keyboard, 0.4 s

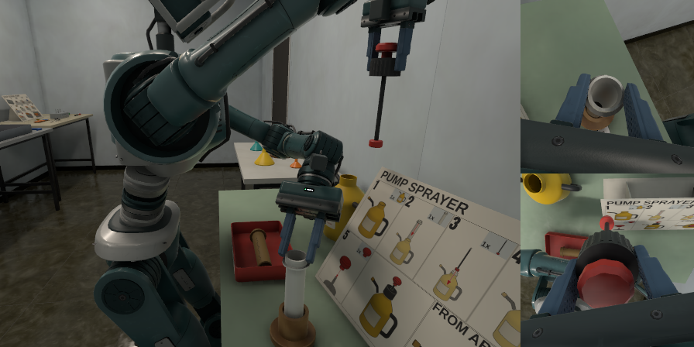R 250 -33 656, 0 100 0, 49 0 -87, 57. L 65 277 464, -29 71 -64, -91 1 42, 37. Base. Camera 448, 0 29 96, 100 -1 0

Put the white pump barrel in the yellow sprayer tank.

R> x11 L> r16 x13
